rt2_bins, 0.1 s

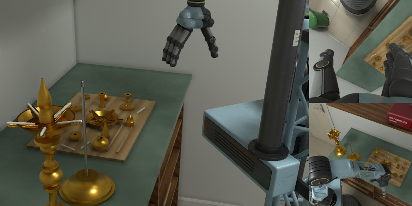R 538 61 275, 0 0 -100, 0 100 0, 152, tips 0 -92 176, 30 90 178, 0 90 178, -30 90 178. Base. Camera -689 796 756, 81 -39 -43, -42 -91 3

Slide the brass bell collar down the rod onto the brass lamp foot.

0 128 128 123 128 128 128 0 128 128 128 128 128 128 128 128 128 128 128 128 128 128 128
